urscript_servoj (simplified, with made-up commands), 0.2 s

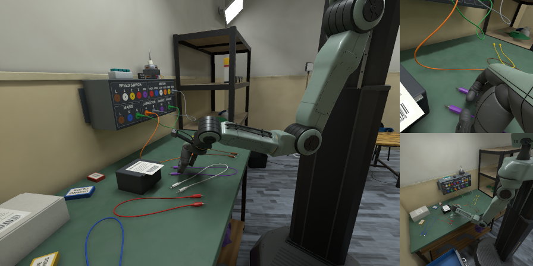R joints 35 12 95 -41 -89 103, 450 -436 826, 30 -31 -90, -71 -70 0, 7, tips 22 37 129, 24 75 131, 8 52 89, -13 49 79. Torso joints 636. Base. Camera 868 90 1173, -69 -67 -28, -69 73 -3
servoj([0.6150, 0.2116, 1.6532, -0.7160, -1.5543, 1.7972])
rq_move(239)
set_thumb([0.022, 0.037, 0.129])
set_index([0.024, 0.075, 0.131])
set_middle([0.008, 0.052, 0.089])
set_ring([-0.013, 0.049, 0.079])
set_torso([0.636])
set_base([0.000, 0.000, 0.0000])

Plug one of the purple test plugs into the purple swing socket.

servoj([0.6219, 0.2403, 1.5766, -0.7151, -1.5120, 1.8246])
set_thumb([0.021, 0.037, 0.128])
set_index([0.023, 0.075, 0.131])
set_base([0.000, 0.000, -0.0002])
